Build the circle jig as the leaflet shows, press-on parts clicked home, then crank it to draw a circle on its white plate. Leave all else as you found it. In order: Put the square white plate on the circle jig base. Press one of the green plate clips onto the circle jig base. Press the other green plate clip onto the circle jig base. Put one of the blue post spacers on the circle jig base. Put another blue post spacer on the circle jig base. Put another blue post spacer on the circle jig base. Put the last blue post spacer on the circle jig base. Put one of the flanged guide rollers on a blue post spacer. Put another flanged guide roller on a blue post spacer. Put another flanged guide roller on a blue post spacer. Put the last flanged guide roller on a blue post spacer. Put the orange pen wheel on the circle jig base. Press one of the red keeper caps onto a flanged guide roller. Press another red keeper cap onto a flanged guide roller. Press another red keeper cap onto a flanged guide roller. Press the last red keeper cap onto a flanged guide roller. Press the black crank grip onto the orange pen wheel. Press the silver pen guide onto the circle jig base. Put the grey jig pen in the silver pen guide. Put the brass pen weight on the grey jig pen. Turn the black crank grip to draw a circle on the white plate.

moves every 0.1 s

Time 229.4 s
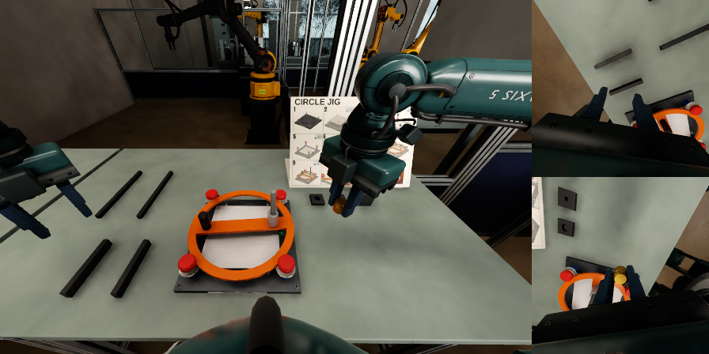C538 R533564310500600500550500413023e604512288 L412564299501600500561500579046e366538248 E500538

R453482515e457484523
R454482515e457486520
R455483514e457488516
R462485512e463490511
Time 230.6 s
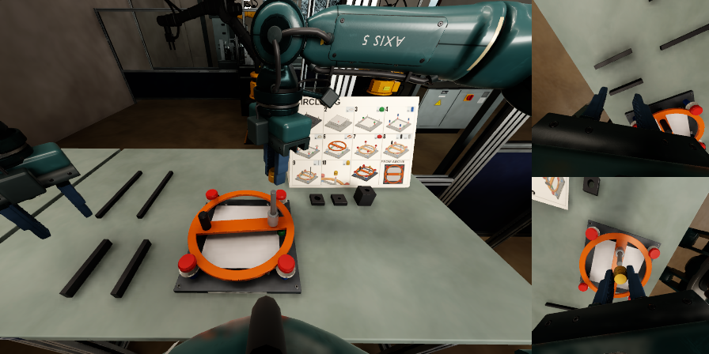C538 R504554320499600501550501413023e576504300 L412564299501600500561500579046e366538248 E500538

R499518501
R499518501
R499515501
R500513500
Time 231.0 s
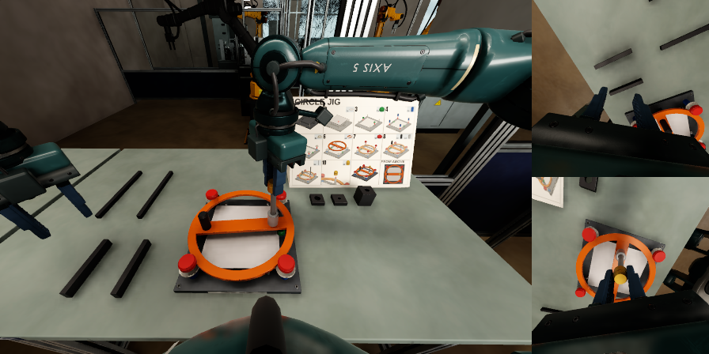C538 R503562320499600500550501413023e576507301 L412564299501600500561500579046e366538248 E500538

R500512500
R500512500
R500509500
hold
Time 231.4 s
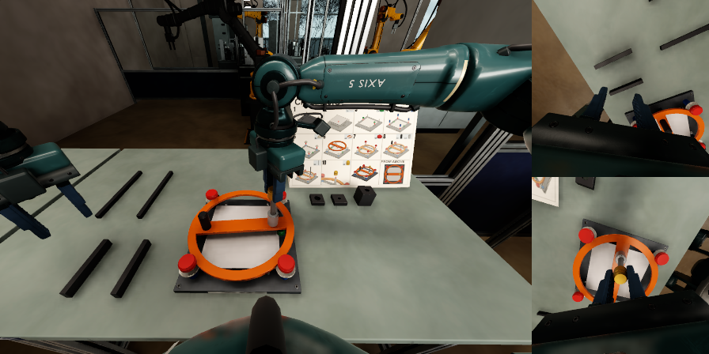C538 R503566320500600501550501413023e576510302 L412564299501600500561500579046e366538248 E500538

R500501500500500501500
hold
hold
R500500500
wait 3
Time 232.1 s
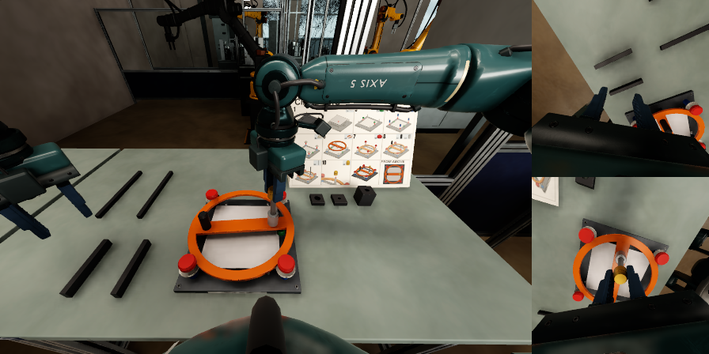C538 R503566320499600501550501413023e577510302 L412564299501600500561500579046e366538248 E500538

R500500500500500500520
hold
hold
hold
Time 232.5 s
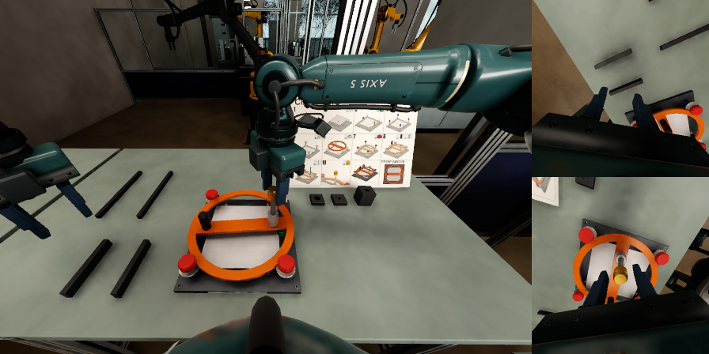C538 R503566320499600501550501413043e577510302 L412564299501600500561500579046e366538248 E500538

R500496500 L504501501500499500500
R500485500 L515503505500497500500
R505478499500498500500 L527506509500495500500
R518479498500495499500 L538508513500492500500
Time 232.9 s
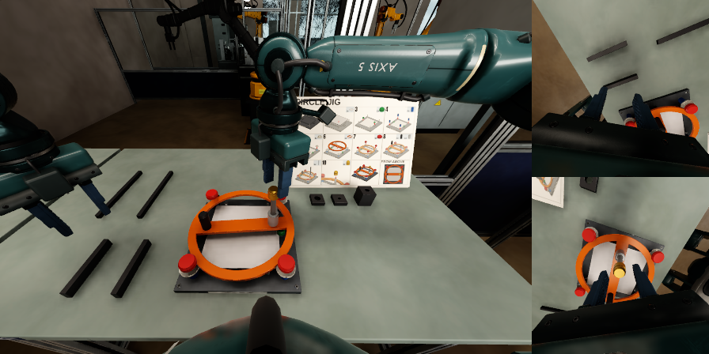C538 R505559320499600501552501414043e578508301 L421566302501600500556500583046e367537254 E500538

R530488497500491499500 L545509515500490500500
R539504495500487500500 L549510515500490500500
R544517494500486500500 L549510516501490500500
R545521494500486500500e541517484 L549509516501490500500e528496544
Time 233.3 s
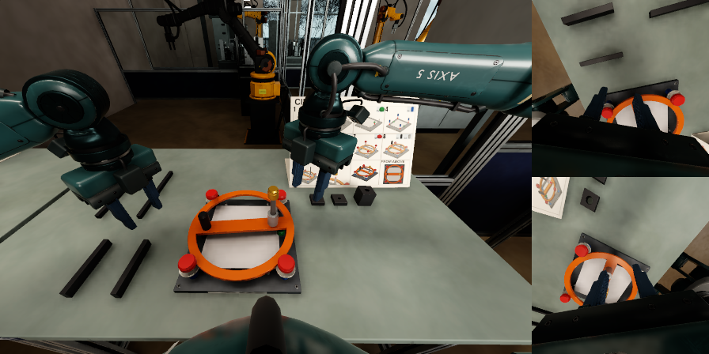C538 R523562317499600501567501426043e592511296 L442571309500600500543500590046e376537274 E500538

R545521494500485500500e539516481 L548510516500489500500e532495540
R544521494499485499500 L548510516500489499500e533491537
R544522494499486499500 L543513514500491499500e531491530
R542522495500487499500 L529518510501494500500
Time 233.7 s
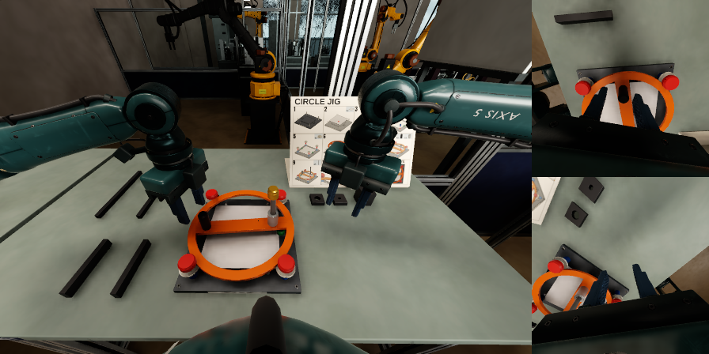C538 R542571315499600501582501442043e609520287 L461576316500600499529501596046e390534291 E500538

R534522496500489500500 L516523505501497500500
R519521497500493500500 L506524502
R507516499 L501519501
R502509500 L499510500
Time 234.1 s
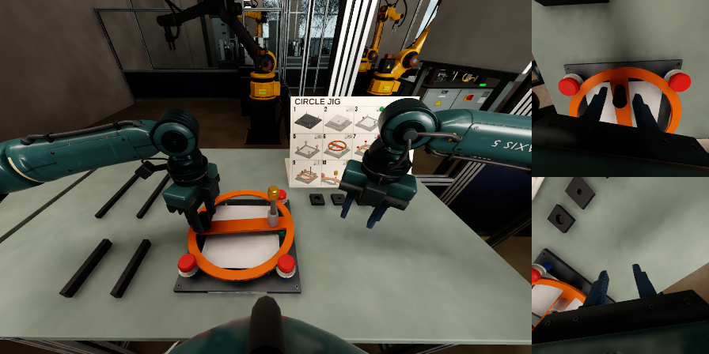C538 R550579314499600501586501450043e617526280 L464585317500600500527500596046e393538294 E500538

hold
hold
hold
L500500500500499500475
hold
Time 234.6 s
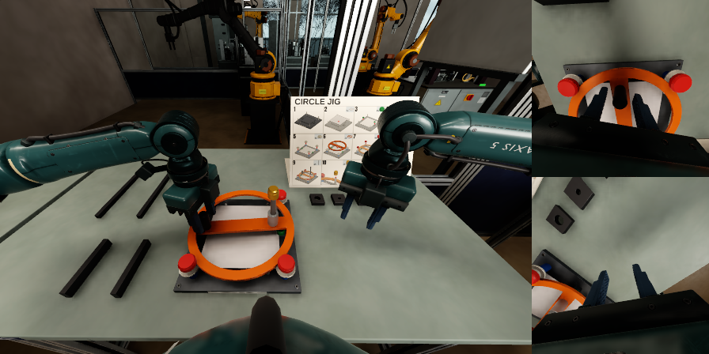C538 R550580314499600501586501449043e617526280 L464585317500600500527500596040e393538294 E500538

hold
hold
hold
hold
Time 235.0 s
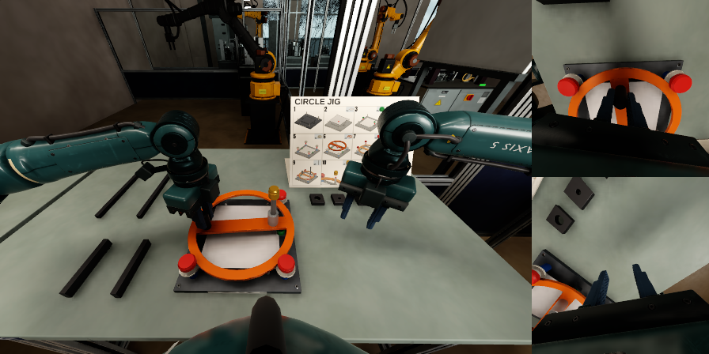C538 R550580314499600501586501449043e617526280 L464585317500600500527500596022e393538294 E500538

L500500502500502500500
L500500505500506499500
L500500510500512499500
L501500517500519500500
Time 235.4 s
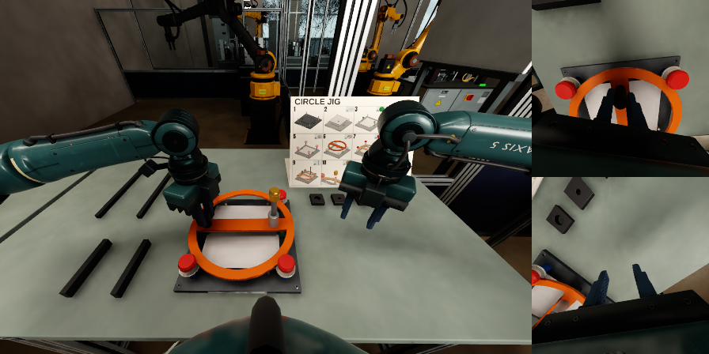C538 R550580314499600501586501449043e617526280 L464585319501600500536500593022e393538294 E500538

R500500500 L504500523500525500500
L508500526500529500500
L513500527500532500500
L518500525500533500500e522496514
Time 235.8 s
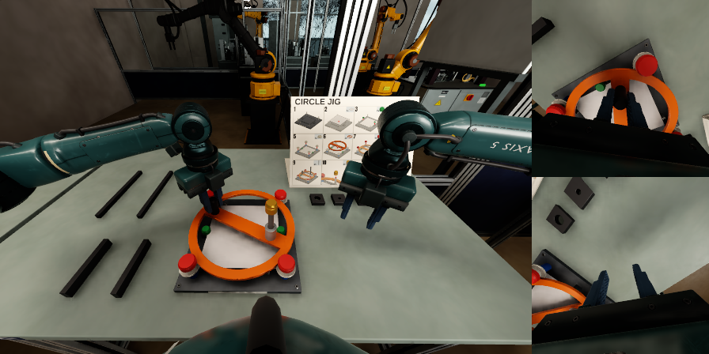C538 R550580314500600501586501449043e617526280 L467585329500600499571500570022e399539299 E500538

L522500522501533500500
L524500518501533500500
L526500514500533500500
L529500510500533500500
